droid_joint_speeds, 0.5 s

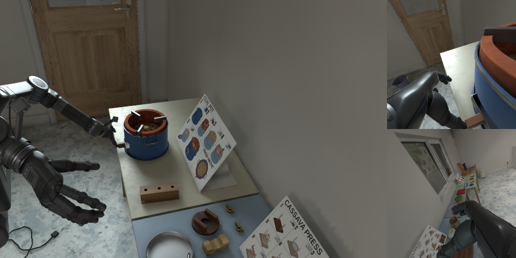R joints 43 121 6 134 77 -93 147, 299 -446 677, 88 -9 -46, -11 -99 -2, 96, tips 15 -12 123, 21 106 124, 4 106 125, -13 107 122, -28 104 102. L joints 53 56 -95 77 21 -60 152, 489 498 36, 42 -1 -91, -9 -100 -3, 96, tips 16 12 123, 23 -106 124, 6 -106 125, -10 -41 66, -21 -39 60. Torso joints 375. Base. Camera 267 -957 1194, 34 72 -60, 92 -39 5

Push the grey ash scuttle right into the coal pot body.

[0.00, 0.00, 0.00, 0.00, 0.00, 0.00, 0.00, 0.00, 0.000, 0.000, 0.000, 0.000, 0.000, 0.000, 0.000, 0.000, 0.000, 0.000, 0.000, 0.000, 0.000, 0.000, 0.000, 0.01, -0.04, 0.02, -0.07, 0.02, 0.02, -0.04, 0.00, 0.003, -0.001, -0.003, 0.000, 0.000, 0.000, 0.000, 0.000, 0.000, 0.000, 0.000, 0.000, 0.000, 0.000, 0.000, 0.000, 0.000, 0.000, 0.000]
